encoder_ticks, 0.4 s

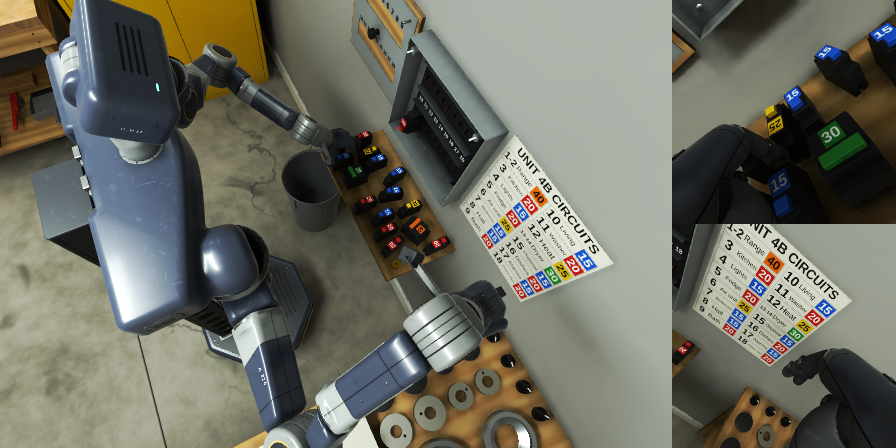R joints 89 93 -46 94 93 -97 7, 400 -438 1337, 0 0 -100, 100 0 0, 96, tips 15 -12 123, 24 105 124, 6 106 125, -10 40 66, -21 39 60. L joints 52 58 -112 96 15 -57 73, 501 156 912, 4 0 -100, -100 0 -4, 85, tips 15 3 124, 23 -95 127, 6 -99 125, -10 -40 66, -21 -39 60. Torso joints 716. Base. Camera 141 -443 1989, 20 34 -92, 90 -44 3
3060,3110,1530,3119,3102,942,2132,96,15,-12,123,24,105,124,6,106,125,-10,40,66,-21,39,60,2636,2707,769,3141,2221,1405,2874,85,15,3,124,23,-95,127,6,-99,125,-10,-40,66,-21,-39,60,716,0,0,2048

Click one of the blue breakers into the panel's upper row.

3060,3109,1530,3120,3102,942,2132,96,15,-12,123,23,106,124,6,106,125,-10,40,66,-21,39,60,2619,2705,774,3108,2259,1415,2855,85,15,3,125,24,-98,124,6,-97,125,-10,-40,66,-21,-39,60,717,0,0,2048
